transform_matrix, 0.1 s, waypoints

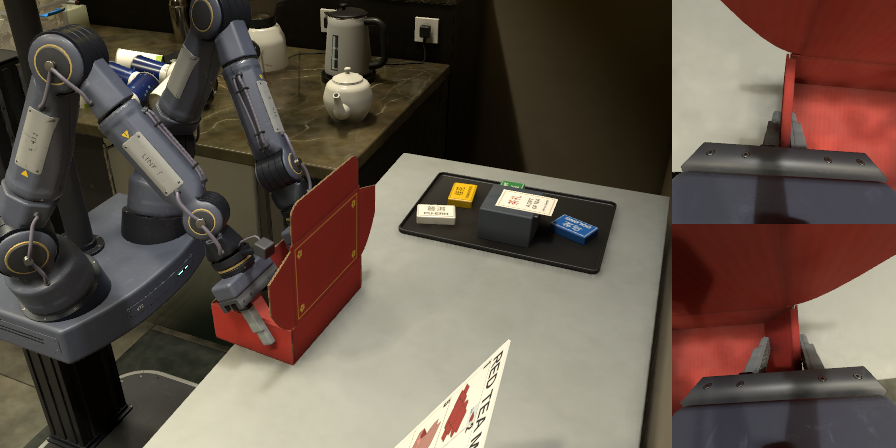R 499 -109 49, 50 -2 -87, -6 -100 -1, 41. L 497 117 21, 48 -3 -88, -7 -100 0, 9. Base. Camera 998 -882 796, -38 77 -51, 91 42 -3
right matrix: 0.865 -0.057 0.499 0.499 -0.055 -0.998 -0.019 -0.109 0.499 -0.011 -0.866 0.049; gripper: 0.041
left matrix: 0.876 -0.071 0.477 0.497 -0.064 -0.997 -0.032 0.117 0.478 -0.002 -0.878 0.021; gripper: 0.009
base: 0.000 0.000 0.000

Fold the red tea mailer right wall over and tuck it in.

right matrix: 0.866 -0.061 0.497 0.498 -0.052 -0.998 -0.031 -0.111 0.498 0.001 -0.867 0.039; gripper: 0.025
left matrix: 0.862 -0.078 0.501 0.499 -0.069 -0.997 -0.035 0.116 0.502 -0.004 -0.865 0.022; gripper: 0.006
base: 0.000 -0.001 0.001
